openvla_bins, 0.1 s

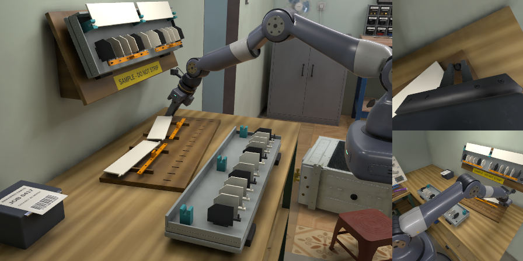R -100 -66 1446, -48 71 51, 45 -30 84, 19. Base. Camera 467, 2 -94 -34

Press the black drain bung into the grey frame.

128 128 128 128 128 128 0 128 128 128
